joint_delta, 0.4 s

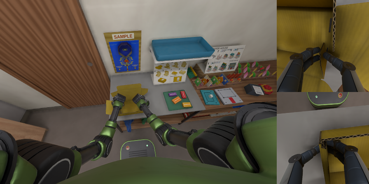R joints -25 9 73 -35 -98 -67, 477 -103 801, 0 4 -100, -3 100 4, 7, tips 0 -8 140, 12 16 145, -12 16 145. L joints -16 5 84 -32 -87 -66, 527 138 833, 23 -17 -96, 0 98 -17, 6, tips 0 9 143, 12 -15 147, -12 -13 146. Torso joints 733. Base. Head -6 57. Camera 102 -7 1725, 54 -5 -84, -10 -99 0

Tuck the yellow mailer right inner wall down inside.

R500500498500501501494t500512496i500479491m500483492 L534578521603336374513t500510501i500497499m500496500 B500500500 E501500
